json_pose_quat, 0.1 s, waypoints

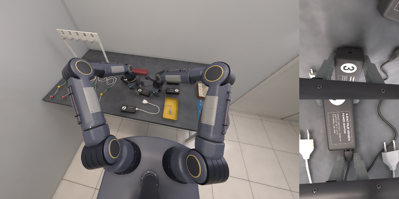R 528 41 23, 7 26 -96, 97 -25 0, 17. L 548 154 20, -8 -33 -94, 97 -25 0, 50. Camera 43 9 688, 54 6 -84, 11 -99 0
{"right": {"position": [0.528, 0.041, 0.023], "rotation": [0.082, -0.784, -0.606, -0.108], "gripper": 0.017}, "left": {"position": [0.548, 0.154, 0.020], "rotation": [0.107, 0.778, 0.604, -0.135], "gripper": 0.050}}

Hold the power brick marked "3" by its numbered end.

{"right": {"position": [0.531, 0.051, 0.023], "rotation": [0.084, -0.783, -0.606, -0.111], "gripper": 0.008}, "left": {"position": [0.545, 0.146, 0.020], "rotation": [0.105, 0.782, 0.598, -0.140], "gripper": 0.040}}
